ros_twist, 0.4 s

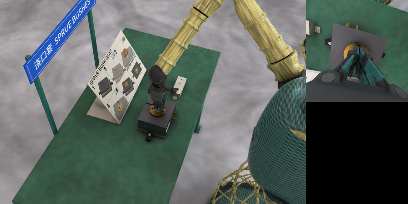R 654 -116 127, -7 0 -100, 8 100 0, 4. Camera 392 901 1477, 17 -60 -78, -95 -31 2

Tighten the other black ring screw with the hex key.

twist: {linear: {x: 0.003, y: 0.003, z: -0.001}, angular: {x: 0.01, y: 0.07, z: 0.08}}
gripper: {position: 0.024}
